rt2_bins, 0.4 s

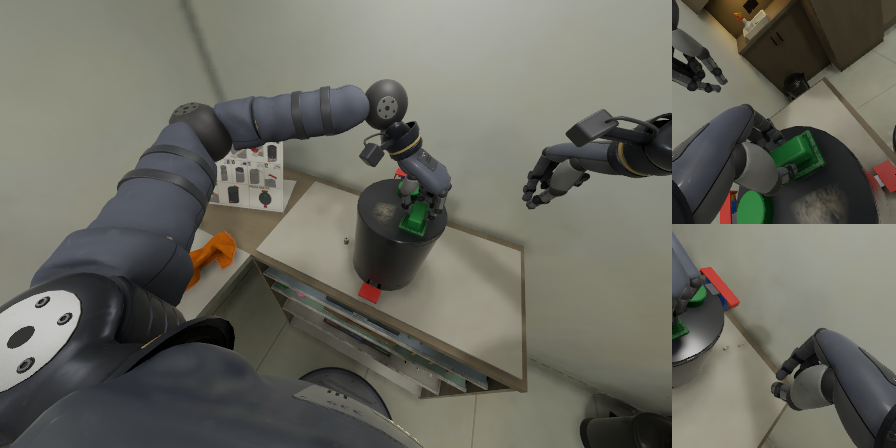R 531 -173 350, -1 0 -100, 96 29 -1, 0, tips 15 38 125, 16 56 125, 7 44 74, -10 40 66, -22 39 59. L 479 4 283, 1 -3 -100, 4 100 -3, 10, tips 14 -30 124, 15 -67 125, 7 -45 63, -10 -43 56, -22 -42 51. Base. Camera 120 30 635, 58 26 -77, 41 -91 0

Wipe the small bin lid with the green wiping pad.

0 128 128 128 128 128 128 255 128 128 128 128 128 128 128 128 128 128 128 128 128 128 128 126 167 128 128 128 128 255 129 128 128 128 128 128 128 128 128 128 128 128 128 128 128 128 128 128
